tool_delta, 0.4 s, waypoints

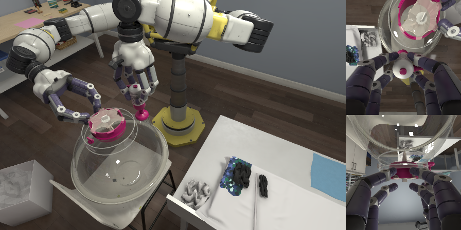R -358 559 535, 77 50 -40, 46 0 89, 39, tips 29 -32 234, 29 32 235, -29 32 234, -29 -33 235. L -162 525 604, -6 99 -9, -86 0 51, 25, tips 31 24 234, 29 -27 234, -29 -19 233, -29 17 233. Camera 1655, -2 74 68, 100 2 0

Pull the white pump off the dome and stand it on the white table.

R503500502500500500503t500499501i500503500m500501500r500500500 L501499489500500500485t498473488i501539482m501532485r501470485
